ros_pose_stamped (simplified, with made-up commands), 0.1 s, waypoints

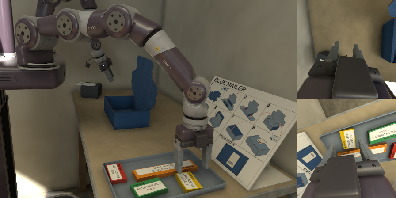R 472 -568 874, 6 -5 -100, -99 9 -6, 74. L 419 282 949, 48 13 -87, -22 -94 -26, 46. Base. Camera 119 -1038 1235, 37 88 -29, 93 -37 8
right_pose: {position: {x: 0.4716, y: -0.5682, z: 0.8741}, orientation: {x: -0.674, y: 0.737, z: -0.038, w: 0.005}}
right_gripper: {position: 0.0745}
left_pose: {position: {x: 0.4195, y: 0.2817, z: 0.9494}, orientation: {x: -0.956, y: 0.138, z: -0.237, w: 0.102}}
left_gripper: {position: 0.0458}
base: {forward: 0.0000, left: 0.0000, turn_left: 0.000}

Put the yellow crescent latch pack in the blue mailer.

right_pose: {position: {x: 0.4716, y: -0.5682, z: 0.8542}, orientation: {x: -0.674, y: 0.737, z: -0.038, w: 0.005}}
right_gripper: {position: 0.0736}
left_pose: {position: {x: 0.4200, y: 0.2823, z: 0.9494}, orientation: {x: -0.956, y: 0.136, z: -0.238, w: 0.102}}
base: {forward: 0.0008, left: -0.0003, turn_left: 0.000}
